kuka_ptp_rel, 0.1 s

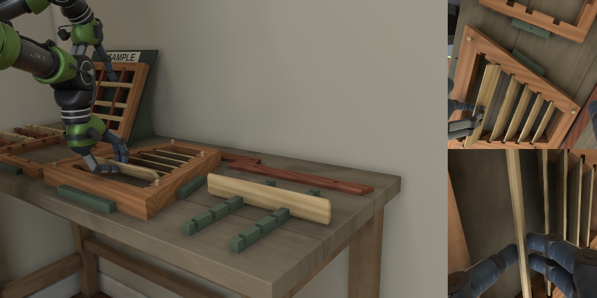R joints -13 -35 107 1 -73 25, 289 -209 65, 61 -13 -78, 76 -17 63, 4, tips 0 -10 145, 12 11 146, -12 11 146. L joints -51 1 110 -31 -85 -132, 393 -70 247, 0 0 -100, 100 3 0, 126, tips 0 75 145, 12 -74 147, -12 -74 147. Torso joints 842. Base. Camera -451 -883 356, 85 45 -27, 45 -89 -5

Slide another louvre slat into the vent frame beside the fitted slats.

R: PTP_REL {A1 1.53, A2 1.68, A3 -1.54, A4 0.44, A5 -1.74, A6 -1.65}
R: GRIP(0.0)
